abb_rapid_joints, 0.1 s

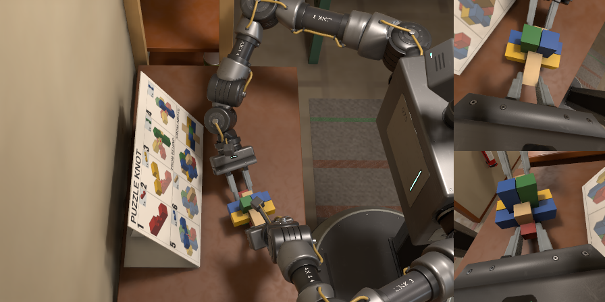R joints 88 36 -116 99 -16 29 -120, 490 -63 863, -18 82 -54, 98 22 1, 27. L joints 104 27 -116 121 -37 -6 -78, 464 49 895, 11 -51 -85, -98 -21 0, 26. Torso joints 673. Base. Camera 657 687 2440, -8 -49 -87, -99 14 1
T_ROB_R: MoveAbsJ [87.9,36.2,-115.6,99.3,-16.5,29.0,-120.2], vmax, fine, tool0;
T_ROB_R: g_MoveTo 27.3;
T_ROB_L: MoveAbsJ [103.9,27.3,-115.8,120.9,-36.7,-6.1,-78.1], vmax, fine, tool0;
T_ROB_L: g_MoveTo 26.3;
Set_torso [673.4];
Set_base [0.0,0.0,0.0];

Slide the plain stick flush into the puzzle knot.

T_ROB_R: MoveAbsJ [88.3,36.1,-115.8,99.8,-16.9,28.1,-120.1], vmax, fine, tool0;
T_ROB_R: g_MoveTo 37.6;
T_ROB_L: MoveAbsJ [103.8,27.0,-115.7,120.6,-36.7,-6.0,-78.1], vmax, fine, tool0;
T_ROB_L: g_MoveTo 0.0;
